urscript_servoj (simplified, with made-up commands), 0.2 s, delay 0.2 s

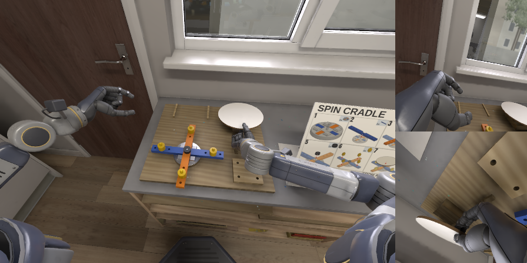R joints 56 65 -110 114 3 -67 -98, 545 -191 118, 100 -3 5, 5 0 -100, 0, tips 15 38 124, 24 53 124, 7 54 124, -10 41 57, -22 41 52. L joints 90 75 -88 115 99 -21 31, 502 218 279, 36 -77 -53, -92 -19 -36, 27, tips 15 -18 124, 15 -76 126, 6 -44 74, -10 -40 66, -22 -40 59. Torso joints 607. Base. Head 0 50. Camera 111 1 604, 65 0 -76, 0 -100 0
right: servoj([0.9708, 1.1302, -1.9218, 1.9907, 0.0552, -1.1733, -1.7128])
right: rq_move(254)
right: set_thumb([0.015, 0.038, 0.124])
right: set_index([0.024, 0.053, 0.124])
right: set_middle([0.007, 0.054, 0.124])
right: set_ring([-0.010, 0.041, 0.057])
right: set_little([-0.022, 0.041, 0.052])
left: servoj([1.5761, 1.3160, -1.5311, 2.0029, 1.7220, -0.3701, 0.5349])
left: rq_move(183)
left: set_thumb([0.015, -0.018, 0.124])
left: set_index([0.015, -0.076, 0.126])
left: set_middle([0.006, -0.044, 0.074])
left: set_ring([-0.010, -0.040, 0.066])
left: set_little([-0.022, -0.040, 0.059])
set_torso([0.607])
set_base([0.000, 0.000, 0.0000])
set_head([0.0029, 0.8656])

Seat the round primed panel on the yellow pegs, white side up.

right: servoj([0.9837, 1.1820, -1.9597, 2.1705, 0.0751, -1.1286, -1.7669])
right: rq_move(255)
right: set_thumb([0.019, 0.067, 0.110])
right: set_index([0.021, 0.042, 0.120])
right: set_middle([0.006, 0.043, 0.119])
right: set_ring([-0.010, 0.044, 0.056])
right: set_little([-0.022, 0.042, 0.051])
left: set_index([0.015, -0.077, 0.125])
left: set_little([-0.021, -0.040, 0.059])
set_base([0.000, 0.000, 0.0002])
